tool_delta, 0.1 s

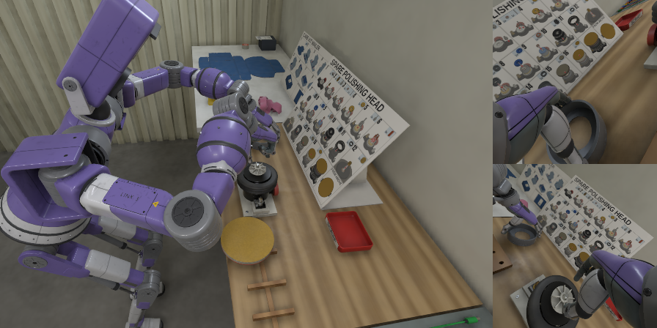R 55 534 663, -1 100 -1, 87 1 50, 31, tips 15 15 124, 15 78 125, 6 43 74, -10 40 66. L 83 679 967, 1 100 0, -98 1 18, 96, tips 15 21 118, 21 -112 121, 4 -111 123, -12 -112 119. Base. Camera 703, 2 65 76, 100 -3 0

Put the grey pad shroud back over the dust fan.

R500500499500500500499t500500500i500500500m500500499r500500500 L500500500500500500500t500498501i500499498m500506502r500505503 B500500500
